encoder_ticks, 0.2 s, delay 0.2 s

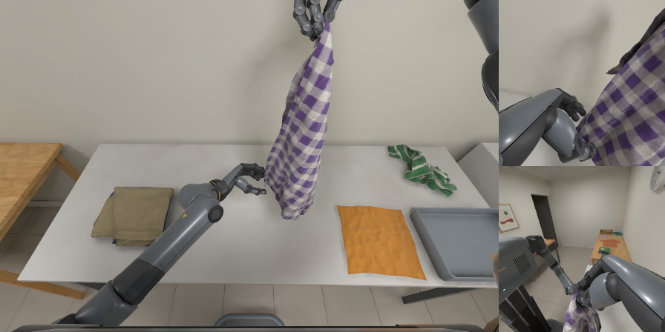R joints 93 47 -48 56 143 -115 -18, 530 -116 1545, -64 2 -76, 2 100 1, 0, tips 14 43 123, 24 50 125, 6 53 126, -13 48 121. L joints 2 22 -36 107 41 -28 50, 512 -39 1114, -1 -90 -44, -100 1 0, 51, tips 17 -13 124, 27 -80 125, 6 -81 125, -16 -80 121. Torso joints 935. Base. Head 0 52. Camera 126 0 1684, 62 0 -78, 0 -100 0
3103,2586,1496,2686,3676,740,1849,0,14,43,123,24,50,125,6,53,126,-13,48,121,2068,2296,1636,3269,2512,1734,2617,51,17,-13,124,27,-80,125,6,-81,125,-16,-80,121,935,0,0,2048,2048,2636

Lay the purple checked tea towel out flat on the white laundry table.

3103,2586,1496,2686,3676,740,1849,0,21,72,110,22,32,117,6,40,120,-13,48,121,2073,2252,1619,3224,2480,1750,2611,51,17,-13,124,26,-80,125,6,-80,125,-15,-81,121,935,0,0,2048,2046,2636
